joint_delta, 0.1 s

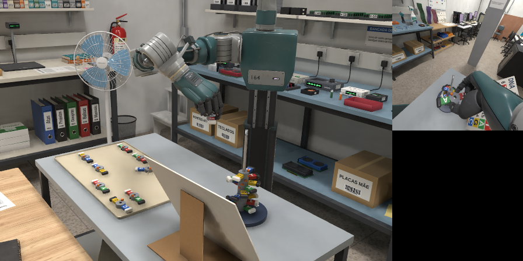R joints 84 40 -69 72 119 -84 -23, 570 -95 1145, -38 18 -91, 41 91 0, 14, tips 16 26 124, 15 66 126, 7 43 69, -10 41 61, -21 40 55. Torso joints 759. Base. Camera 1581 106 1457, -92 -22 -33, -24 97 2

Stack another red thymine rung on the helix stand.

R511407501435482500494486t501505499i501495499m500500501r500500500l500500500 B500500500
